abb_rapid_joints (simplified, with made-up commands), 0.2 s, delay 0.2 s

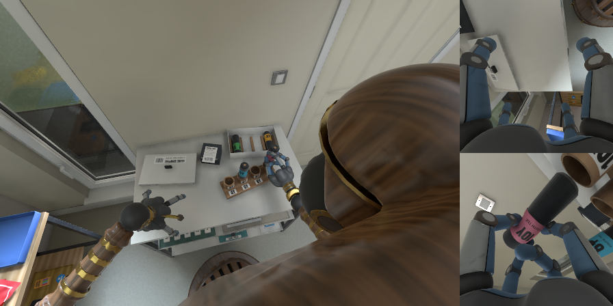R joints -16 -40 33 94 2 32 -66, 424 -536 196, 98 -20 1, 20 98 10, 8, tips 0 -54 180, 23 2 179, 0 -26 114, -23 2 179. L joints 64 41 -122 125 20 -84 73, 476 49 202, 30 -15 -94, -95 -7 -30, 195, tips 0 110 179, 110 0 179, 0 -110 179, -110 0 179. Torso joints 617. Base. Camera 90 -42 1050, 46 -33 -83, -58 -81 0
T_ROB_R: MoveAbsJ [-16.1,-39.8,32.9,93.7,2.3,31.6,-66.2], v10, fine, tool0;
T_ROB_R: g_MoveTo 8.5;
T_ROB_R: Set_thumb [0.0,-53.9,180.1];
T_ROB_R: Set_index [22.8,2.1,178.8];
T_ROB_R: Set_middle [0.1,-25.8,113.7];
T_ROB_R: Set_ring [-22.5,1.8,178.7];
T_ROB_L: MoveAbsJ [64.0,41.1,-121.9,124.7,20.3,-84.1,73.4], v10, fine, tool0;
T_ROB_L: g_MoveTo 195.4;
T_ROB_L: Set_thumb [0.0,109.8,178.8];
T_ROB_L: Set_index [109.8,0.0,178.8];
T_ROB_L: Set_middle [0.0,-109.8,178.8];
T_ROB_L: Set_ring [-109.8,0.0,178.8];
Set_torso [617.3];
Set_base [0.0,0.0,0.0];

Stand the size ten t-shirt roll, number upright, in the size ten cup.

T_ROB_R: MoveAbsJ [-16.0,-39.8,32.8,93.8,1.7,30.6,-67.0], v20, fine, tool0;
T_ROB_R: g_MoveTo 0.0;
T_ROB_R: Set_thumb [0.0,-49.0,179.0];
T_ROB_R: Set_index [22.6,-0.2,178.4];
T_ROB_R: Set_middle [0.1,-25.7,113.7];
T_ROB_R: Set_ring [-22.5,0.2,178.7];
Set_base [-0.1,0.0,0.0];
